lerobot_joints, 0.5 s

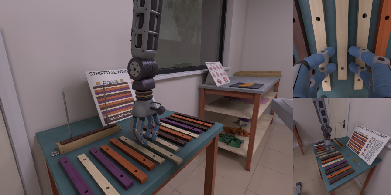R joints 11 50 120 0 10 -84, 632 -84 867, 0 0 -100, 30 96 0, 25, tips 18 -21 147, 18 21 147, -18 21 146, -18 -21 146. Torso joints 558. Base. Camera 385 331 1132, 48 -85 -23, -87 -49 -4
{"j1.pos": 10.7, "j2.pos": 50.0, "j3.pos": 120.0, "j4.pos": 0.1, "j5.pos": 10.1, "j6.pos": -83.6, "grip.pos": 20, "thumb_x.pos": 18.4, "thumb_y.pos": -20.8, "thumb_z.pos": 146.7, "index_x.pos": 18.4, "index_y.pos": 20.5, "index_z.pos": 146.5, "middle_x.pos": -18.4, "middle_y.pos": 20.9, "middle_z.pos": 146.3, "ring_x.pos": -18.4, "ring_y.pos": -20.5, "ring_z.pos": 146.3, "t1.pos": 558.5, "forward.pos": 0.0, "left.pos": 0.0, "turn_left.pos": 0.0}

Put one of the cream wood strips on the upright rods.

{"j1.pos": 10.3, "j2.pos": 51.0, "j3.pos": 123.0, "j4.pos": 0.3, "j5.pos": 6.3, "j6.pos": -83.0, "grip.pos": 20, "thumb_x.pos": 18.4, "thumb_y.pos": -20.8, "thumb_z.pos": 146.9, "index_x.pos": 18.4, "index_y.pos": 20.7, "index_z.pos": 146.6, "middle_x.pos": -18.4, "middle_y.pos": 20.7, "middle_z.pos": 146.6, "ring_x.pos": -18.4, "ring_y.pos": -20.6, "ring_z.pos": 146.3, "t1.pos": 558.4, "forward.pos": -0.1, "left.pos": -0.1, "turn_left.pos": 0.0}
